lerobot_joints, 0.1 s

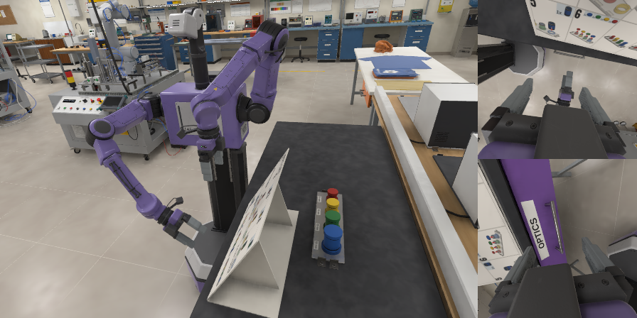R joints 91 17 47 89 30 -19 -29, 465 83 752, 1 82 -57, -1 -57 -82, 94. L joints 169 16 23 121 -3 -67 142, 401 157 1019, 0 0 -100, 100 0 0, 94. Torso joints 697. Base. Camera 1127 487 1502, -82 -27 -50, -27 96 -7
{"right_j1.pos": 91.5, "right_j2.pos": 16.8, "right_j3.pos": 46.5, "right_j4.pos": 89.1, "right_j5.pos": 30.0, "right_j6.pos": -19.2, "right_j7.pos": -29.5, "right_grip.pos": 100, "left_j1.pos": 169.5, "left_j2.pos": 15.5, "left_j3.pos": 23.5, "left_j4.pos": 120.9, "left_j5.pos": -3.4, "left_j6.pos": -67.4, "left_j7.pos": 141.8, "left_grip.pos": 100, "t1.pos": 697.0, "forward.pos": 0.0, "left.pos": 0.0, "turn_left.pos": 0.0}

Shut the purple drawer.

{"right_j1.pos": 96.3, "right_j2.pos": 21.9, "right_j3.pos": 44.4, "right_j4.pos": 94.6, "right_j5.pos": 29.6, "right_j6.pos": -21.0, "right_j7.pos": -28.4, "right_grip.pos": 100, "left_j1.pos": 169.6, "left_j2.pos": 14.4, "left_j3.pos": 25.2, "left_j4.pos": 119.7, "left_j5.pos": -1.4, "left_j6.pos": -68.8, "left_j7.pos": 143.0, "left_grip.pos": 100, "t1.pos": 696.9, "forward.pos": 0.0, "left.pos": 0.0, "turn_left.pos": 0.0}
